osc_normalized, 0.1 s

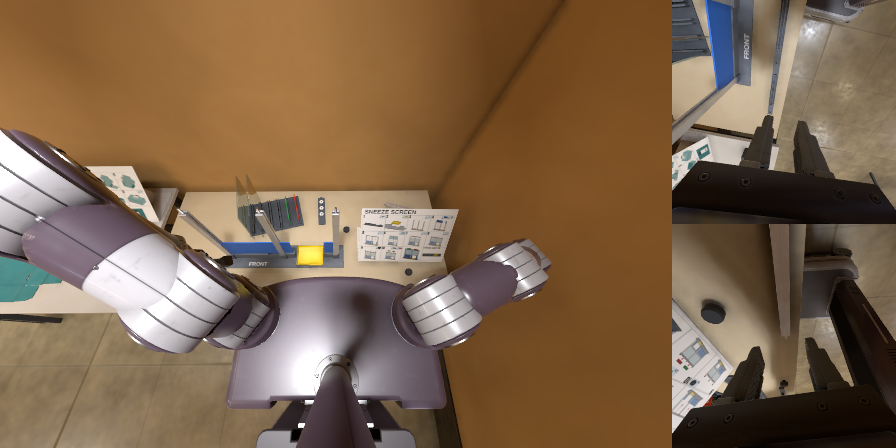R 198 -367 844, 1 50 -87, -99 -11 -7, 53. L 171 382 1191, 3 22 -98, -100 -1 -4, 28. Base. Head 0 62. Camera 5 -1 1833, 47 0 -88, 0 -100 0

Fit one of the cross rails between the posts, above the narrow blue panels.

[-0.005, 0.004, -0.036, 0.004, 0.035, -0.052, -0.12, 0.000, 0.000, 0.000, 0.000, 0.000, 0.000, 0.40, 0.000, 0.000, 0.000, 0.000, 0.000]
